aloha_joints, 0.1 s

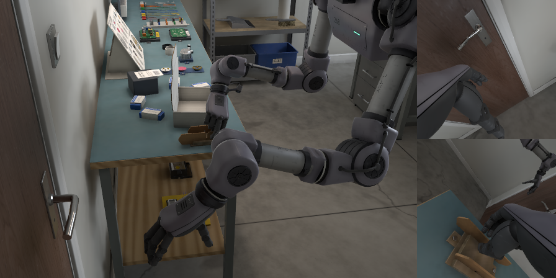R joints -4 8 112 44 -88 -88, 407 -204 41, 31 0 -95, 0 100 0, 22, tips 15 28 124, 22 65 125, 5 65 125, -11 40 66, -27 38 60. L joints 23 23 87 24 -73 -1, 592 425 146, 0 0 -100, -100 0 0, 96, tips 15 12 123, 26 -105 124, 5 -106 125, -16 -106 122, -40 -102 103. Torso joints 523. Base. Camera 643 1061 771, -14 -85 -51, -99 17 0
[0.394, 0.405, 1.516, 0.411, -1.268, -0.022, 1.00, 0.015, 0.012, 0.123, 0.026, -0.105, 0.124, 0.005, -0.106, 0.125, -0.016, -0.106, 0.122, -0.040, -0.102, 0.103, -0.072, 0.137, 1.950, 0.773, -1.538, -1.538, 0.23, 0.015, 0.028, 0.124, 0.022, 0.065, 0.125, 0.005, 0.065, 0.125, -0.011, 0.040, 0.066, -0.027, 0.038, 0.060, 0.523, 0.000, 0.000, 0.000]

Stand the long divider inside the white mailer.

[0.394, 0.405, 1.516, 0.411, -1.268, -0.022, 1.00, 0.015, 0.012, 0.123, 0.026, -0.105, 0.124, 0.005, -0.106, 0.125, -0.016, -0.106, 0.122, -0.040, -0.102, 0.103, -0.072, 0.136, 1.950, 0.771, -1.537, -1.539, 0.22, 0.015, 0.030, 0.124, 0.022, 0.063, 0.125, 0.005, 0.063, 0.125, -0.011, 0.040, 0.066, -0.027, 0.038, 0.060, 0.523, 0.000, 0.000, 0.000]
